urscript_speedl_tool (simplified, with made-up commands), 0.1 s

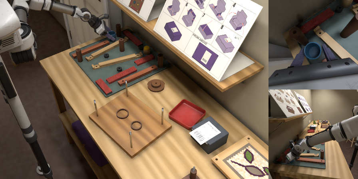R -187 1183 1669, 63 77 12, 18 0 -98, 60. Base. Camera 2018, -3 70 71, 100 4 0

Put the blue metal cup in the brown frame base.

speedl(in_tool([0.000, 0.000, 0.000, 0.00, 0.00, 0.00]), a=5)
rq_move(156)
set_base([0.000, 0.000, 0.00])
